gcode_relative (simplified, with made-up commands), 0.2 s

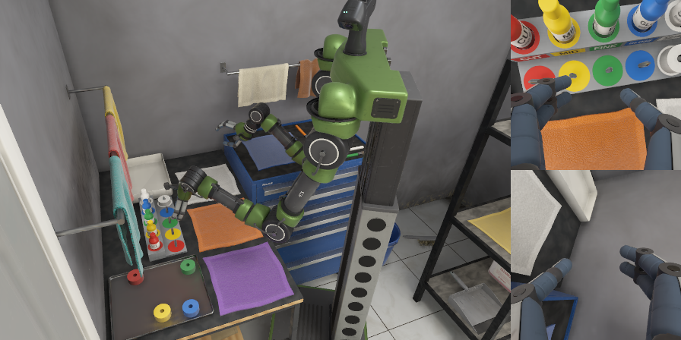R 538 -339 231, 91 -19 -37, 37 -8 93, 60, tips 0 -39 146, 12 38 147, -12 38 147. L 635 58 100, 38 10 -92, 27 -96 1, 62, tips 0 40 145, 12 -38 146, -12 -39 147. Base. Camera 134 1126 1104, 14 -81 -58, -99 -17 0

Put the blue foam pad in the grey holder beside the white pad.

T1 G91 G1 X0.0 Y0.0 Z0.0 A0.0 B0.0 C0.0 S59.6
T2 G91 G1 X-18.5 Y33.4 Z0.5 A-0.3 B0.4 C7.3 S62.0
